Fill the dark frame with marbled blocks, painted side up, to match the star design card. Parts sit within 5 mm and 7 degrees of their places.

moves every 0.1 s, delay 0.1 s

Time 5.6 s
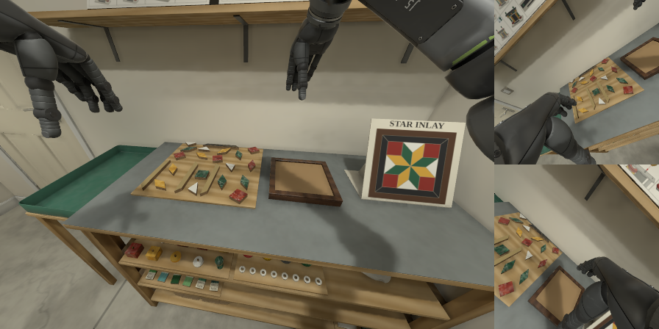C534 R529518361500600500501500600096t515488623i521606624m504606625r487607622l472604602e576512289 L436520316500600500499500400096t515512623i523395624m505394625r487418621l473408607e384525271 E500526

Lr504528453l505541454
Ll503514463
Lr500501492
Lr500500495l501499493
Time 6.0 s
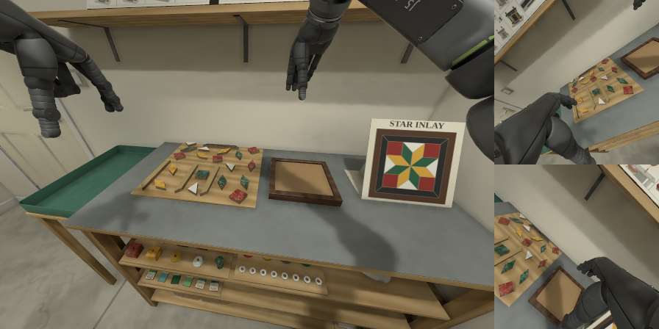C534 R529518361500600500501500600096t515488623i521606624m504606625r487607622l472604602e576512289 L436520316501600500499500400096t515512623i524395624m506394625r490460570l478462565e384525271 E500526

Lr500500498l500499497 B503502499
Lr500500498l500499497 B512507498
Lr500499499l500500499 B526515495
B539523493
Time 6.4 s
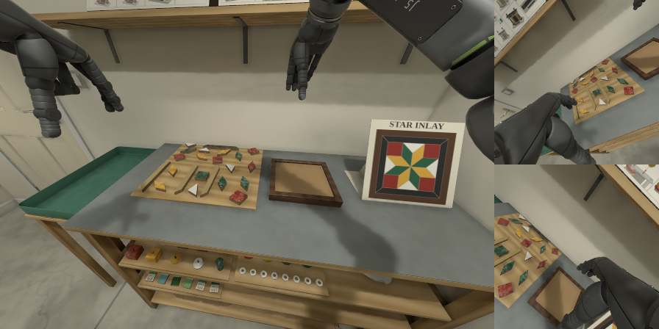C534 R529517362500600500501500600096t515488623i521606624m504606625r487607622l472604602e575512289 L436519316500600501499501400096t515512623i524395624m506394625r490460567l479461560e383526271 E500526

Lr500500499 B546527492
B545527492
B539523493
B528516494
